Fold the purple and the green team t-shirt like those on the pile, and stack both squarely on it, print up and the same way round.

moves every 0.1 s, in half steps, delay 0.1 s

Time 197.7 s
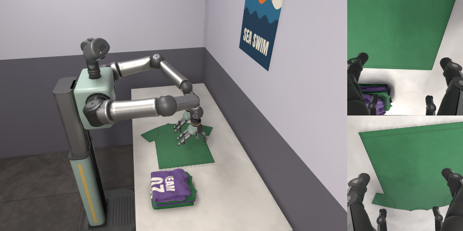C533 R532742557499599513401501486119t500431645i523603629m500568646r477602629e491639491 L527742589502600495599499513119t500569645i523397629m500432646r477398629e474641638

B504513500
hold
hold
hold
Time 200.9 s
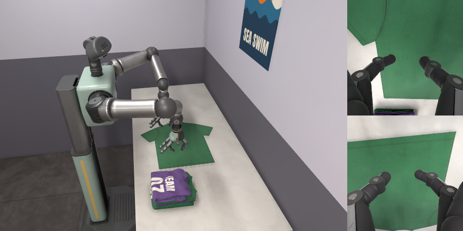C533 R504755551501600500401501486039t500468645i523600631m500524647r477603629e491642490 L483753617502600498599499514039t500532645i523397629m500476646r477398629e461643678

R470518488496500499500t500502500i500503498m500496499r500499500 L448520518t500498500m500505499r500501500
R470518488494500501500m500501500r500501499 L450518518t500499500m500499500r500499499
R468520489t500501500m500498500r500501499 L450518516502500500500t500498500m500502500r500499499
R470520488496500499500t500501500i500501499m500502500 L450520516t500498500m500497501
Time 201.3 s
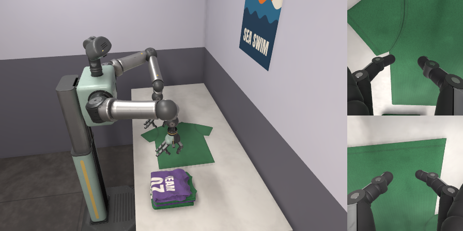C533 R497760548501600497401500486035t500471645i523601630m500524646r477600632e492645491 L472757621501600498599499514035t500530645i523399630m500477646r477400632e458647683

R472522486496500499500i500501499r500503497 L449522514r500496497
R470522486m500502500r500503497 L449524514e493514509
R470522488496500501500e502530502 L449526514502498502500r500498498e494524511
R472524488496500499500e501540496 L453526511e485546520
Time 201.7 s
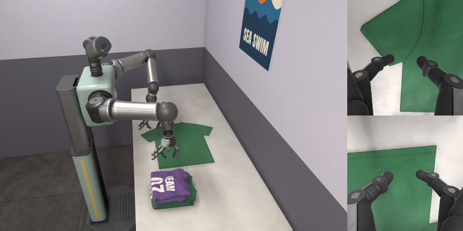C533 R491765546501600494401500485036t500471645i523602629m500526646r477600631e492648491 L461762624501600499599499514036t500528645i523399630m500474647r477398630e456650686

R474524488496500499500r500504497e502534498 L455528509e485548520
R476520489 L457526509e488534514
R478520491496500501500r500503498 L461526508e484538515
R483518492 L467522507e480542513
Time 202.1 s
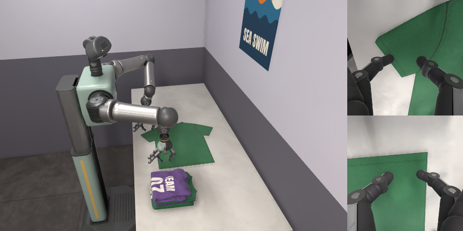C533 R486770543502600491401500485037t500472645i523603629m500526646r477602630e492655491 L451768626500600499599500515036t500528645i523399630m500474647r477397629e453659690

R485514494498500498500 L470518504e483534511
R485512494498500498500r500499501 L476514504
R489508496498500500500 L482510503
R491506495498500500500 L488508502502500500500
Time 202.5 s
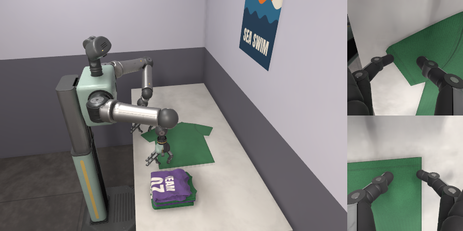C533 R483773542502599489401501485037t500472645i523603629m500526646r477602629e493658492 L445773628500600499599500515036t500528645i523399630m500474647r477397629e450666693

hold
L498500498
hold
hold
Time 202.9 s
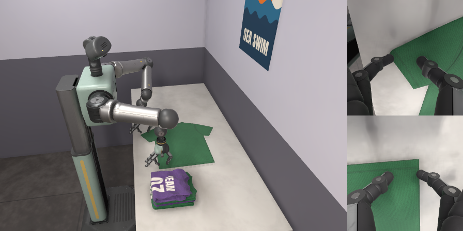C533 R482774541502599488401500485037t500472645i523603629m500526646r477602629e493658493 L444774628500600500599500515036t500528645i523399630m500474647r477397629e450667692

R500502498 L496502499
R500506498 L496508499
R499510496 L495510497
R502510498 L495510497
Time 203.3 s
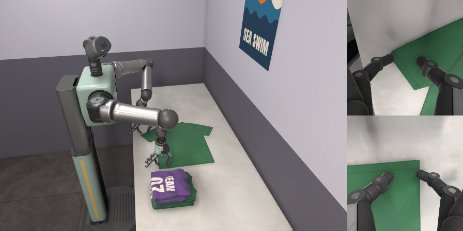C533 R482775541502599488401500485037t500472645i523603629m500526646r477602629e493659493 L443775628500600500599500515036t500528645i523399630m500474647r477397629e450668692

R502510498 L495510497
R502508498500498500500 L496508499
L498504498500500502500
hold
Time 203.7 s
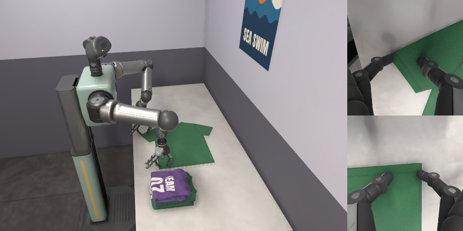C533 R483778541502599488401500485037t500472645i523603629m500526646r477602629e493660493 L443777627500600500599500515036t500528645i523399630m500474647r477397629e450670692

Rm500499500 L498500500500500500500
Rt500504499i500498502m500493499r500499501
Rt500508498i500494505m500488497r500496504
Rt500510498m500486496r500492507 L498498498
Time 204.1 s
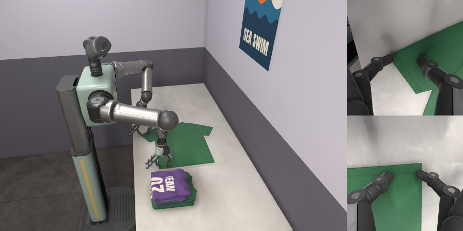C533 R483778541502599488401500485033t500473644i523602630m500523646r477602630e493660493 L443777627500600500599500515036t500528645i523399630m500474647r477397629e450670692

R498500498t500498501i500502499m500505501r500501499 L498500498
R498498498 L498498498
L498498500
hold
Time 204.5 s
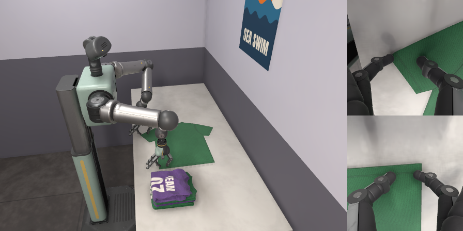C533 R483778540502599488401500485031t500475644i523601630m500523646r477601631e493660493 L443777627500600500599500515036t500528645i523399630m500474647r477397629e450670692

hold
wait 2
R500500500 L500500498
R498502500 L504502499
R498504498 L504502499
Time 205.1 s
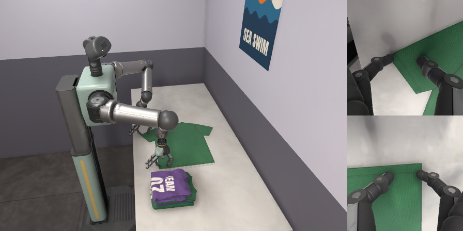C533 R483778541502599488401500485036t500472645i523602629m500526646r477602629e493660493 L443777627500600500599500515036t500528645i523399630m500474647r477397629e450670692

R498504498 L500502500
R498504498 L498502498
R498504498 L498504500
hold
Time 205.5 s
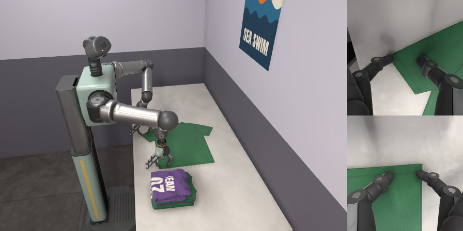C533 R483778541502599488401500485036t500472645i523602629m500526646r477602629e493661493 L443778627500600500599500515036t500528645i523399630m500474647r477397629e450670692

hold
Rm500501501
Lm500501500
R500504498t500501500 L500502500
R502504500t500504499i500499501m500495499r500499501 L502502500t500497500m500506499r500501501
R504504499t500507498i500495504m500490497r500496504 L504502499t500494499i500502502m500511497r500506505
R504502499t500509498i500494505m500487497r500494505 L504502501t500492498i500506505m500513496
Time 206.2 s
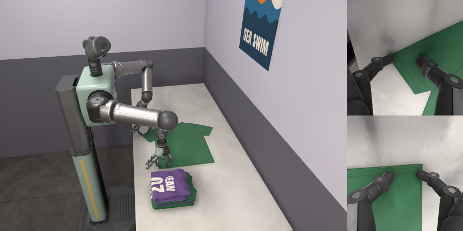C533 R483778541502599488401500485035t500473645i523602629m500526646r477602629e493661493 L444778627500600500599500515034t500527644i523399630m500475646r477397629e450670692

R504502499i500494505m500489497r500493505 L504502501t500492498i500508507m500511497r500506505
R504502499t500507499i500494505m500492498r500494505 L504502499t500493498i500508506m500508498r500506505
R502502500t500506499i500494505m500494499r500494505 L504500499t500494499i500507505m500505499r500506505
R502502500t500506499i500493505r500493504 L502500500t500495500m500504500r500507505
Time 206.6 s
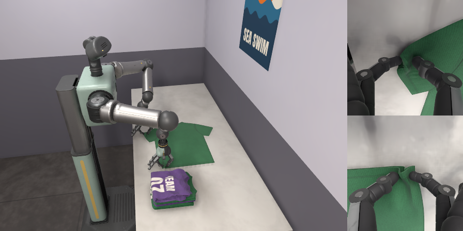C533 R484779541502599488401500485014t500481643i523596635m500513643r477595635e493661493 L445778628500600500599500515013t500519643i523406637m500488643r477404635e450670692

R502502500i500493504m500496500r500494504 L504502499t500495500i500501501m500503500r500506504
R502502500t500504500i500493504m500496500r500496503 L504502499m500503500
R504502499t500504500i500493504r500493504 L504502499t500496500m500504499r500504503
R504502499t500504500i500493504m500496499r500495503 L504502501t500497500m500504499r500504503
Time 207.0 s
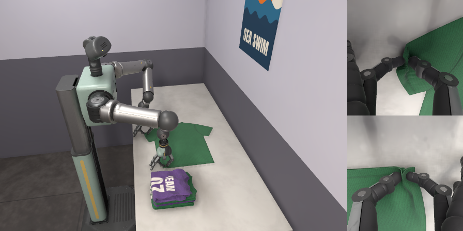C533 R485779541502599488401500485005t500486642i523587640m500508643r477589639e493661493 L446779628500600500599500515004t500514642i523412641m500492643r477411640e450670692

R502504498t500504500i500493504m500496499r500498501 Lt500497500r500503502
Rm500495499r500498501 L502502500m500504499r500499499
R500502498t500503500 Lt500497500m500505499
Rm500494498
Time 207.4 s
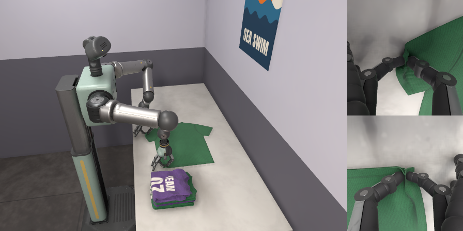C533 R486779541502599488401500485001t500489642i523580644m500508643r477585642e493661493 L447779628500600500599500515001t500512642i523411640m500492643r477415643e450670692

Rt500504500r500498501
Rm500493498 Lt500497500m500506498
hold
Rt500504499r500498500 Lm500507498
Rm500492497 Lt500497499
Rr500498501
Rr500497501 L500500500t500496499m500508497
L500496500
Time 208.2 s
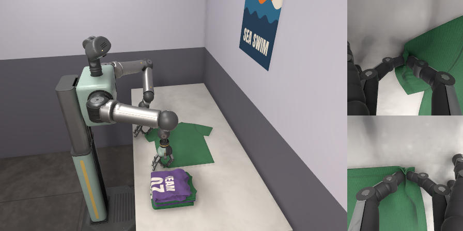C533 R486779541502599488401500485001t500490643i523579645m500509644r477580644e493661493 L447778628500600500599500515001t500511643i523411640m500492644r477416643e450670692

R498502498 L502490500
R498498498 L504482499
R500496498 L508476499m500508497
R500494498 L510472500
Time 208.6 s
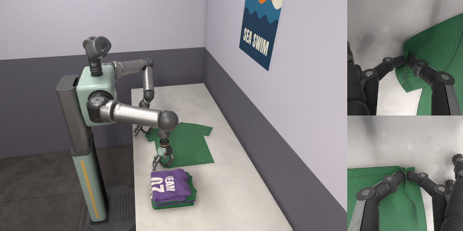C533 R486778541502599488401500485001t500490643i523579645m500508644r477577645e493661493 L448776628500600500599500515001t500511643i523411640m500493644r477416643e450668692

R500490498t500505499m500492497 L514468502
R502488500 L521466503t500495498
R504488499t500505498m500491497 L525464502
R504490499t500506498 L529466504
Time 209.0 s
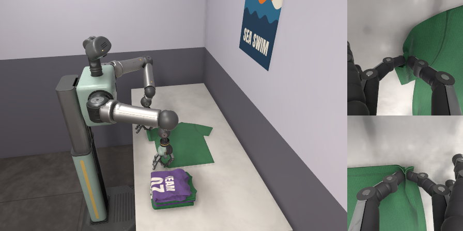C533 R487777541502599488401500485001t500490644i523579645m500508645r477577645e493660492 L452769629500600500599500515001t500511643i523411640m500493645r477416643e450663693

R506490501 L531468503
R506490501m500490496 L531470503
R506492501 L531470503
R508492501 L533468505
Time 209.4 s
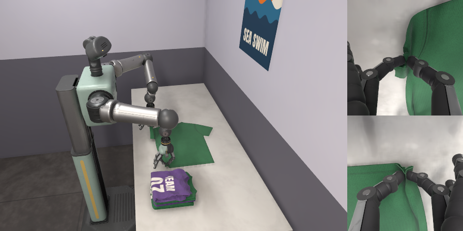C533 R489775541502599488401500485001t500490644i523579645m500508645r477577645e493658492 L459762630500600500599500515001t500511643i523411640m500493645r477416643e449658694

R508492501 L535468505e502470498
R508492501 L537470505
R508492501 L537474503
R508492501 L535478503
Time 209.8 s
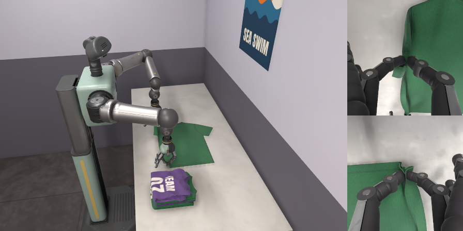C533 R491773542502599488401500485001t500490644i523579645m500508645r477577645e493657492 L467756631500600500599500515001t500511643i523411640m500493645r477416643e449652693

R508494501 L537484505
R508494501 L537490507
R510496500 L539496506
R510498500 L539500504
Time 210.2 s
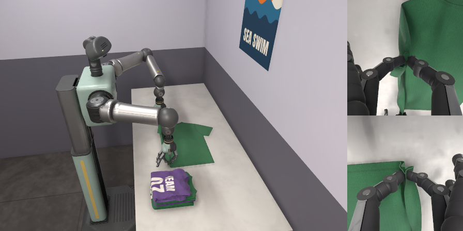C533 R493772542502599488401500485001t500490644i523579645m500508645r477577645e493656492 L476753632499600500599501515001t500511643i523411640m500493645r477416643e450650693

R508498501 L539506504
R508498501 L539512506
R510500500 L539516506
R510502500 L539518506
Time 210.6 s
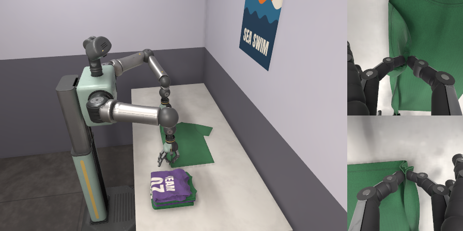C533 R496772542502599488401500485001t500490644i523579645m500508645r477577645e493656492 L485755634499600500599501515001t500511643i523411640m500493645r477416643e452651690

R508504501 L539518506e517508481
R508504501 L537518505e517506481
R510502500 L537520503e517512481
R510502500 L533520505e516510483
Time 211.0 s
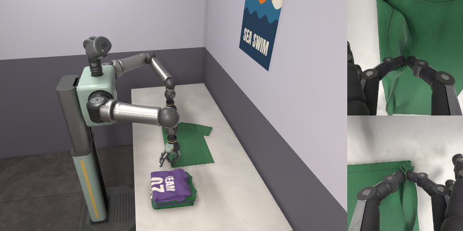C533 R498773543502599488401500485001t500490644i523579645m500508645r477577645e493656493 L494760635499600500599501515001t500511643i523411640m500493645r477416643e456652687

R508504501 L531522505
R506504501 L531524505
R506504501 L529528504
R508506501 L527530502500500498500
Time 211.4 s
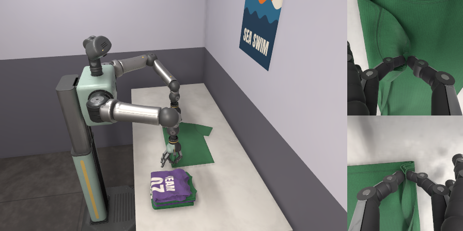C533 R500774543502599488401500485001t500490644i523579645m500508645r477577645e493657494 L501765636499600500599501515001t500511643i523411640m500493645r477416643e459655683

R506506501 L525530502
R504506499 L521528503
R502504500 L517524504
R502504500 L512520502
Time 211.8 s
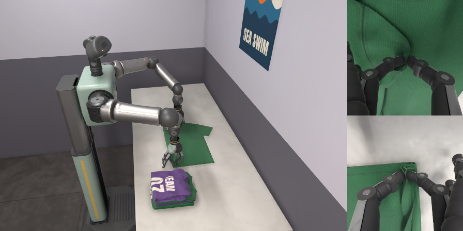C533 R502776543502599488401500485001t500490644i523579645m500508645r477577645e493658495 L507772637500600500599500515001t500511643i523411640m500493645r477416643e461659680

R502502500 L508514501
R500502500 L506510499
L502506500
hold
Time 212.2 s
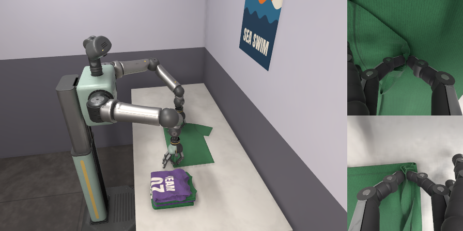C533 R502776543502599488401500485001t500490644i523579645m500508645r477577645e494658495 L509775637500600500599500515001t500511643i523411640m500493645r477416643e463662678

hold
L498498500
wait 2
Ri500501499m500491496r500501500 Lt500496499m500507497
Rt500496500i500508496m500502499r500509496 Lt500505501i500496497m500497500r500493495
Rt500481501i500517489m500518501r500518490 Lt500518502i500491493m500481502r500486490
Rt500474501i500517489m500527501 Lt500525501i500492494m500472502r500482486
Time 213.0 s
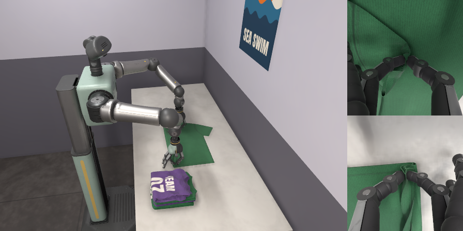C533 R502776543502599488401500485001t500490644i523581644m500508645r477579644e494658495 L509776637500600500599500515001t500512644i523411640m500493645r477416643e463662678

Rt500476501i500513491m500528502r500513491 Lt500522501i500492494r500482486
Ri500510492m500517501r500511491 Li500493494r500488490
Ri500507494m500507500
Rm500501500 Li500497497r500498498
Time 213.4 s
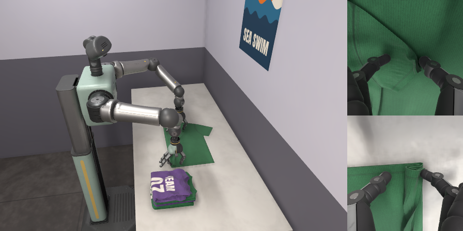C533 R503776543502599488401500485051t500466645i523598633m500535647r477597634e494658495 L509776637500600500599500515049t500534645i523401632m500467647r477400631e463662678

Ri500502498 Li500496497
hold
L500498498i500497497
R500496500 Li500499499
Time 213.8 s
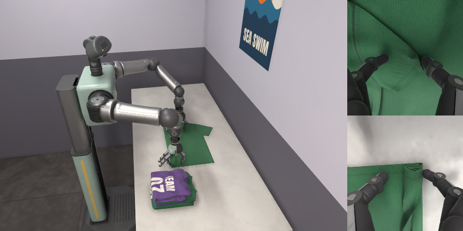C533 R502776543502599488401500485055t500463645i523602629m500536647r477602629e494658495 L509775637500600500599500515054t500537645i523398630m500465647r477398629e463662678

L500496500
hold
R498496498
hold
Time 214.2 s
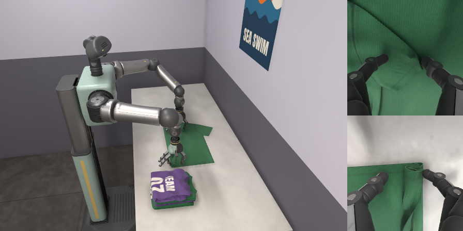C533 R503776543502599488401500485056t500463645i523602629m500536647r477602629e494658495 L510775637500600500599500515054t500537645i523397629m500465647r477398629e463662677

hold
hold
R498498500
hold
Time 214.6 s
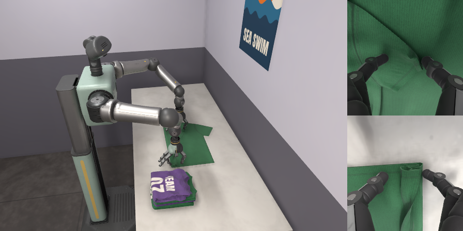C533 R503776543502599488401500485056t500463645i523602629m500536647r477602629e493658495 L510775637500600500599500515054t500537645i523397629m500465647r477398629e463662677

hold
hold
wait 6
R500498500 L502496500
R504496499 L506494501
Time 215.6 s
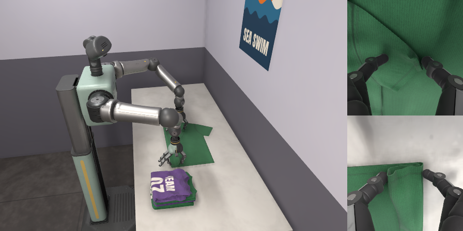C533 R503776543502599488401500485056t500463645i523602629m500536647r477602629e493658495 L510775637500600500599500515054t500537645i523397629m500465647r477398629e463662677

R510492500 L512492502
R514490502 L516492502
R519490503 L520490501
R523488503 L525488502
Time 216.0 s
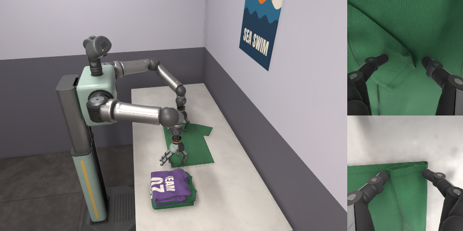C533 R506774544502599488401500485056t500463645i523602629m500536647r477602629e494657495 L513774638500600500599500515054t500537645i523397629m500465647r477398629e464662676

R527486504 L527488504
R527484504 L527486504
R525484504 L527484504
R525484502 L527484504
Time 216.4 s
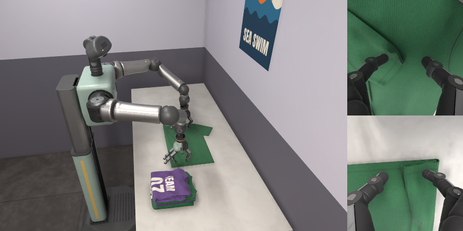C533 R512772545502599488401500485056t500463645i523602629m500536647r477602629e494656496 L519772639500600500599500515054t500537645i523397629m500465647r477398629e466661673

R525484502 L527484504
R527486504 L527484504
R527488504e503492518 L527488504
R525490504 L527492504
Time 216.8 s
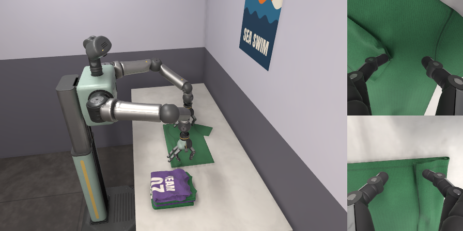C533 R518769546502599488401500485056t500463645i523602629m500536647r477602629e494654498 L526768640500600500599500515054t500537645i523397629m500465647r477398629e468660669

R527494504 L527494504
R527498502 L527496504
R527500502 L527498504
R527500504 L527500504
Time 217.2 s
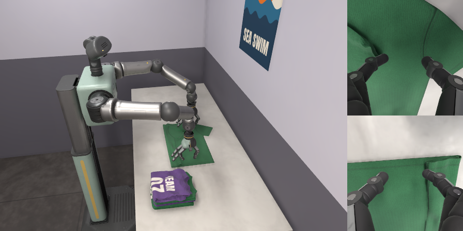C533 R524768546502599488401500485056t500463645i523602629m500536647r477602629e495653501 L532768641499600500599500515054t500537645i523397629m500465647r477398629e470660664

R527502504 L529500504
R527502502 L527500504
R523502503 L521502503
R516502502 L516504502
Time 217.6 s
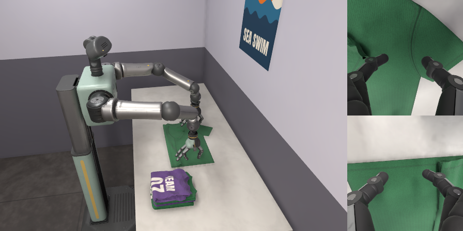C533 R530769547502599488401500485056t500463645i523602629m500536647r477602629e495655504 L539768642499600500599501515054t500537645i523397629m500465647r477398629e473663657

R512502502 L512502502
R506502501 L506500501
R502500502
L498498500
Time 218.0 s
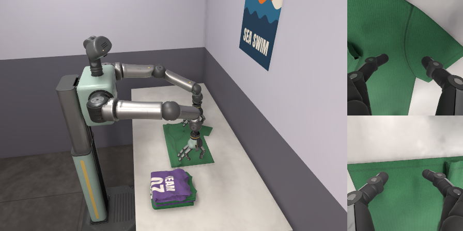C533 R533770548502599488401500485056t500463645i523602629m500536647r477602629e495656507 L542769642500600500599500515054t500537645i523397629m500465647r477398629e474665652

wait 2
R498498498
hold
R498498498 L494498499
R498498498 L492498499
